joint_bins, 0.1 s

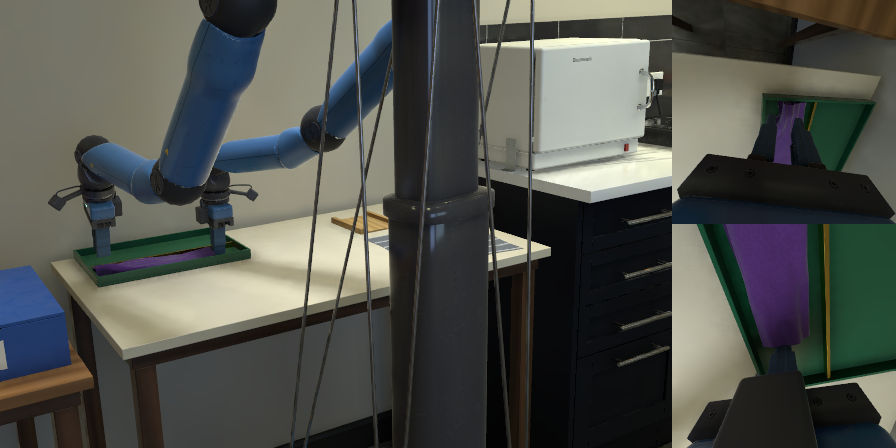R joints -17 39 42 -1 -79 -61, 632 -52 19, 5 -1 -100, 98 -20 5, 0. L joints 2 30 69 5 -84 -106, 666 220 83, 25 -7 -97, 94 -24 26, 23. Torso joints 722. Base. Camera -949 907 568, 74 -62 -26, -65 -76 -4

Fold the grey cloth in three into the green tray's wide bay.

128 127 130 128 127 128 1 128 128 128 128 128 128 63 128 128 128 128
